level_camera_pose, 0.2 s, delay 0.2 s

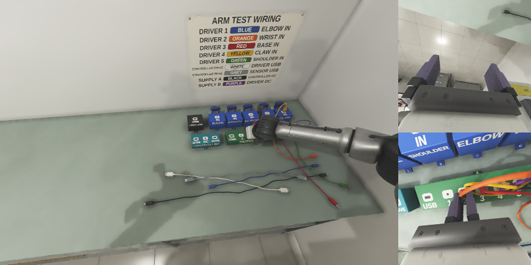R 246 591 449, -5 88 48, 99 0 10, 11. L -386 252 10, 0 100 0, 98 0 17, 94. Base. Head -10 52. Camera 1470, 0 79 62, 100 0 0
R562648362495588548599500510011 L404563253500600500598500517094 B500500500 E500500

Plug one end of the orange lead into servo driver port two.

R561648362495588546599500510022 L403563252
